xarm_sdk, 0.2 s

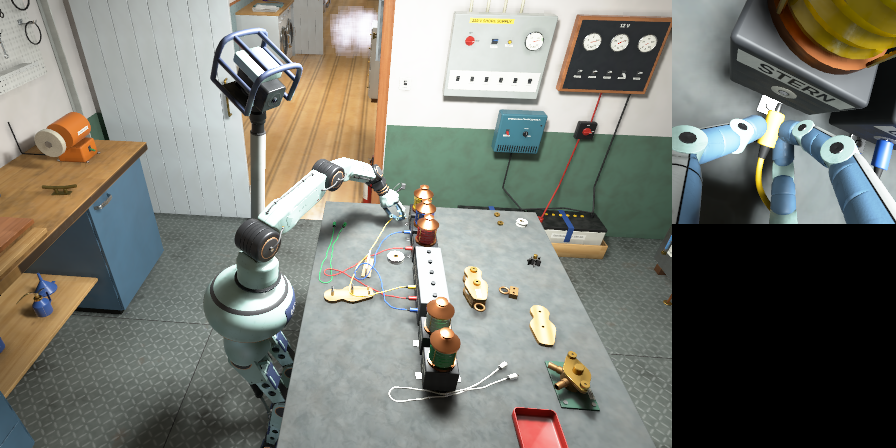R 511 548 46, 58 -7 -81, -8 -100 3, 7, tips 0 -24 145, 6 -1 148, -4 1 146. Base. Camera 352 -1206 1196, -7 82 -57, 100 9 1
arm.set_servo_cartesian([511.4, 548.0, 46.2, 177.6, -35.4, -3.1])
arm.set_gripper_position(41)
arm.move_thumb(0.0, -24.1, 145.3)
arm.move_index(6.5, -0.7, 147.8)
arm.move_middle(-3.5, 1.2, 146.4)
base.move(0.0, 0.0, 0.0)

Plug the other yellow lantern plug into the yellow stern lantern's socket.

arm.set_servo_cartesian([519.2, 547.8, 47.0, 177.8, -35.6, -3.8])
arm.set_gripper_position(111)
arm.move_thumb(0.0, -11.9, 140.2)
arm.move_index(-18.5, -10.7, 130.8)
arm.move_middle(16.4, -10.0, 131.3)
base.move(-0.1, 0.0, 0.0)
